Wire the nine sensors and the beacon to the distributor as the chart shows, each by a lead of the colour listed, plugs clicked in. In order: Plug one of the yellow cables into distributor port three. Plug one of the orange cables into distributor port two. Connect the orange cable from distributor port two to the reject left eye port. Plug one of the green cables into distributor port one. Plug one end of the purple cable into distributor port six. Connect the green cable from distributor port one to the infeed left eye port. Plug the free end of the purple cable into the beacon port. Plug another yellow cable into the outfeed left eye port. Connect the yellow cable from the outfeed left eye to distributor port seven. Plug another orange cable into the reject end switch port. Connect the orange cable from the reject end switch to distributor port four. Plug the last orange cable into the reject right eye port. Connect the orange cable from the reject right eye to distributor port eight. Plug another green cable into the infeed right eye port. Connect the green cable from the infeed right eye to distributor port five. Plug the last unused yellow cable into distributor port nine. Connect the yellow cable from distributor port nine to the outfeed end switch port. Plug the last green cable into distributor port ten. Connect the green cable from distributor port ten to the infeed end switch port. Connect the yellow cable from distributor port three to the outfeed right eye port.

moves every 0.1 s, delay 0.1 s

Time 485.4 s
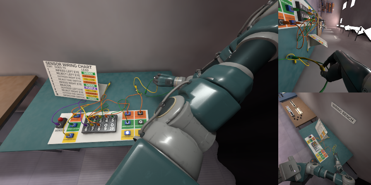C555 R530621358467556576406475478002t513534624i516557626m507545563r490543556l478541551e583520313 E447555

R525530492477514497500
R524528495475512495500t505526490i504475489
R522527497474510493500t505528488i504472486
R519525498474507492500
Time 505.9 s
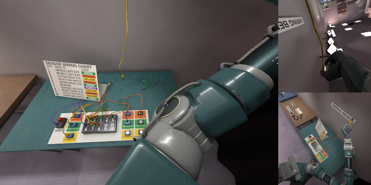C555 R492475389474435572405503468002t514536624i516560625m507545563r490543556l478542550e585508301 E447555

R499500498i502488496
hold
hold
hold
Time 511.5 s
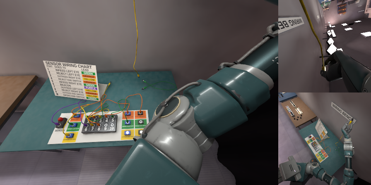C555 R492475389474435572405503468002t514536624i516560625m507545563r490543556l478542550e584508301 E447555

hold
hold
hold
hold
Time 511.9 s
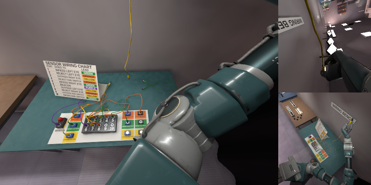C555 R492475389474435572405503468002t513535624i516559625m507545563r490543556l478542550e584508301 E447555

hold
hold
hold
hold
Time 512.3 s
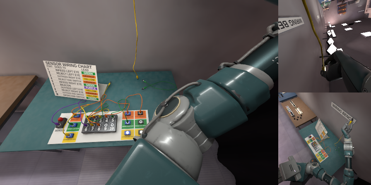C555 R492475389474435572405503468002t513535624i516559625m507545563r490543556l478542550e584508301 E447555

hold
hold
hold
hold
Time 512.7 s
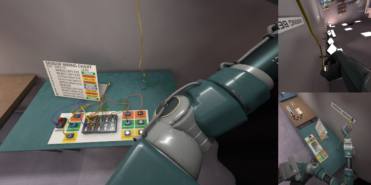C555 R492475389474435572405503468002t513535624i516559625m507545563r490543556l478542550e584508301 E447555

hold
hold
hold
hold
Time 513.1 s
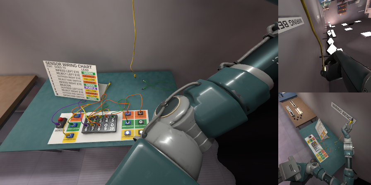C555 R492475389474435572405503468002t513535624i516559625m507545563r490543556l478542550e584508301 E447555

hold
hold
hold
hold
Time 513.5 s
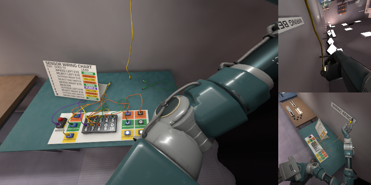C555 R492475389474435572405503468002t513535624i516559625m507545563r490543556l478542550e584508301 E447555

hold
hold
hold
hold
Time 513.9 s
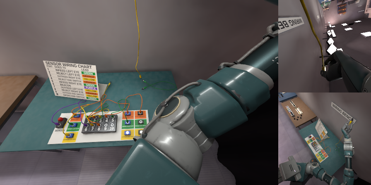C555 R492475389474435572405503468002t513535624i516559625m507545563r490543556l478542550e584508301 E447555

hold
Rt503512496
hold
hold
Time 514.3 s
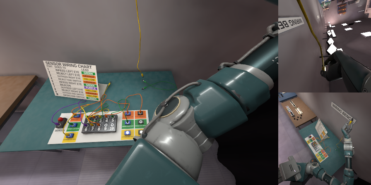C555 R492475389474435572405503468002t513535624i516559625m507545563r490543556l478542550e584508301 E447555

hold
hold
hold
hold
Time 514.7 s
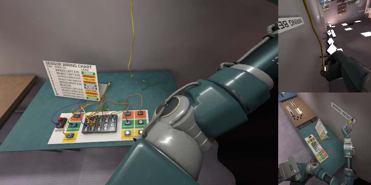C555 R492475389474435572405503468002t514536624i516559625m507545563r490543556l478542550e584508301 E447555

hold
hold
hold
hold
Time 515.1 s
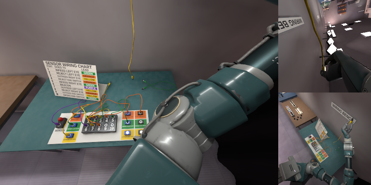C555 R492475389474435572405503468002t514536624i516559625m507545563r490543556l478542550e584508301 E447555

hold
hold
hold
hold
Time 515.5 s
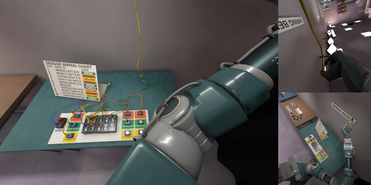C555 R492475389474435572405503468002t514536624i516559625m507545563r490543556l478542550e584508301 E447555

hold
hold
hold
hold
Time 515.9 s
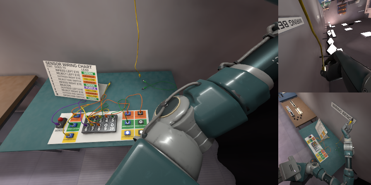C555 R492475389474435572405503468002t514536624i516559625m507545563r490543556l478542550e584508301 E447555

hold
hold
hold
hold
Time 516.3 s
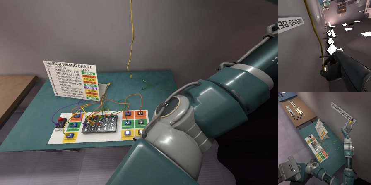C555 R492475389474435572405503468002t514536624i516559625m507545563r490543556l478542550e584508301 E447555

hold
hold
hold
hold
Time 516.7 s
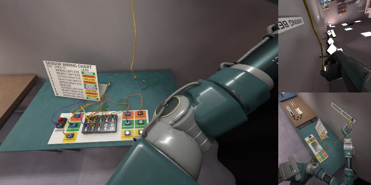C555 R492475389474435572405503468002t514536624i516559625m507545563r490543556l478542550e584508301 E447555

hold
hold
hold
hold
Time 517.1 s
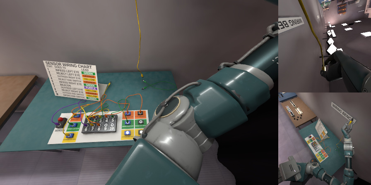C555 R492475389474435572405503468002t514536624i516559625m507545563r490543556l478542550e584508301 E447555

hold
hold
hold
hold
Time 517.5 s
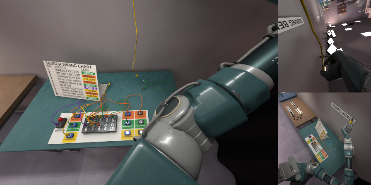C555 R492475389474435572405503468002t514536624i516559625m507545563r490543556l478542550e584508301 E447555

hold
hold
hold
Rt501511497
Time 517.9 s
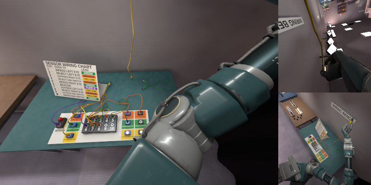C555 R492475389474435572405503468002t514536624i516559625m507545563r490543556l478542550e584508301 E447555

hold
hold
hold
hold
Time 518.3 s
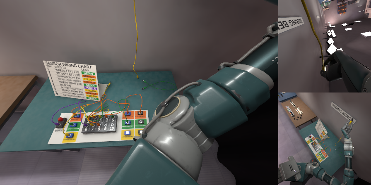C555 R492475389474435572405503468002t513535624i516559625m507545563r490543556l478542550e584508301 E447555

hold
hold
hold
hold
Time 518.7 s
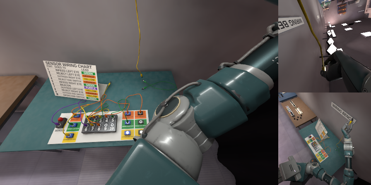C555 R492475389474435572405503468002t513535624i516559625m507545563r490543556l478542550e584508301 E447555

hold
hold
hold
hold
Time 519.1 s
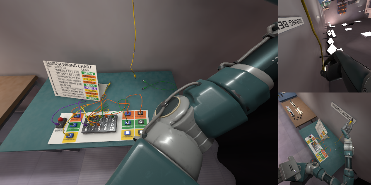C555 R492475389474435572405503468002t513535624i516559625m507545563r490543556l478542550e584508301 E447555

hold
hold
hold
hold
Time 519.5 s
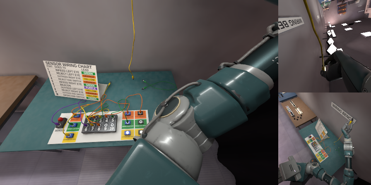C555 R492475389474435572405503468002t513535624i516559625m507545563r490543556l478542550e584508301 E447555

hold
hold
hold
hold
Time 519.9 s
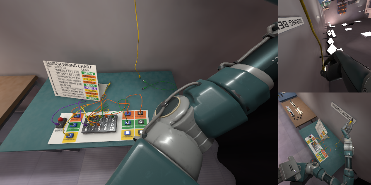C555 R492475389474435572405503468002t513535624i516559625m507545563r490543556l478542550e584508301 E447555

hold
Rt503512496
hold
hold
